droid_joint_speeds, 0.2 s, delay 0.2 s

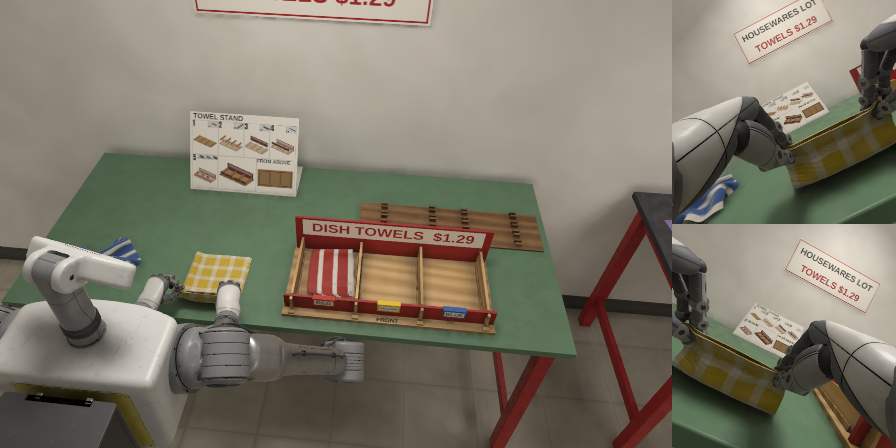R joints 28 43 -84 117 -51 -75 110, 519 -82 83, 67 20 -72, 73 -1 68, 0, tips 17 40 135, 24 54 136, 6 54 137, -11 52 132. L joints 21 40 -74 116 -53 -67 103, 521 71 83, 66 -22 -72, -73 1 -68, 0, tips 16 -39 136, 25 -52 135, 7 -53 136, -11 -51 131. Torso joints 762. Base. Camera -453 -502 1363, 71 6 -70, 10 -99 1

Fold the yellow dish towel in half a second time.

[0.36, 0.08, 0.20, 0.15, 1.15, 0.03, -0.26, 1.00, 0.000, 0.000, 0.000, 0.000, 0.000, 0.000, 0.000, 0.000, 0.000, 0.000, 0.000, 0.000, 0.36, 0.03, 0.19, 0.15, 1.14, -0.14, -0.36, 1.00, 0.000, -0.012, -0.005, 0.000, 0.000, 0.000, 0.000, 0.000, 0.000, 0.000, 0.000, 0.000, -0.002, 0.000, 0.000, 0.00]
